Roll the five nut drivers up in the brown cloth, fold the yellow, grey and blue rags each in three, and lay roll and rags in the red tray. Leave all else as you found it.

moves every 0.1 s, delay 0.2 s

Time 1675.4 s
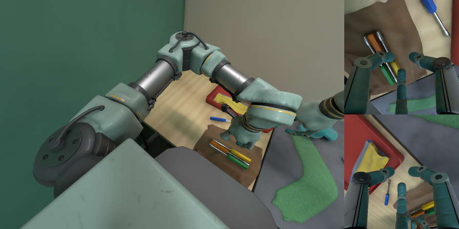C550 R611595319505595530451529418030t500476647i520511647m480512647e631541235 L562603312513597522543475587032t500524647i521488647m479488647e509539350

L498500528502492500500
L499501528502492500500
L499501528502492500500
L499501528502491500500
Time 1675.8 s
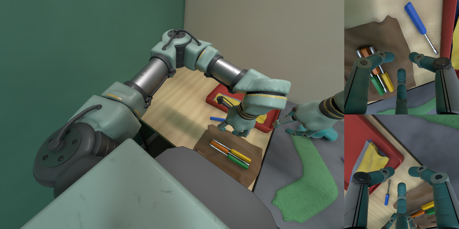C550 R611595319505595530451529418030t500476647i520511647m480512647e631541234 L561603322510596524534474590032t500524647i521488647m479488647e503538353

L499501527502492500500
L499503524501493500500
L500504521501494500500
L500507516501495500500
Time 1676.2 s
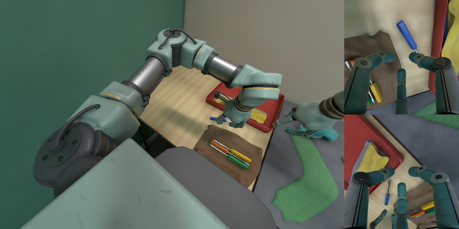C550 R611595319505595530451529418030t500476647i520511647m480512647e631541234 L561604332507596527524472593032t500524647i521488647m479488647e500538355

L500508511
L500509507
L500510504
L500510503
